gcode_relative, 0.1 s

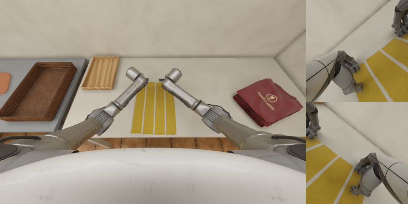R 693 -118 18, -7 0 -100, 100 -1 -7, 45, tips 14 20 134, 25 82 135, 7 81 135, -11 82 131. L 700 99 18, -8 0 -100, -99 9 7, 40, tips 14 -23 134, 25 -79 135, 6 -78 135, -11 -79 131. Base. Head 0 60. Camera 119 0 740, 49 0 -87, 0 -100 0

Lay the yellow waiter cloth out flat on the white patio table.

T1 G91 G1 X7.8 Y-0.1 Z0.1 A0.0 B0.0 C0.0 S48.4
T2 G91 G1 X7.1 Y-0.3 Z-0.4 A0.0 B0.0 C0.0 S42.5
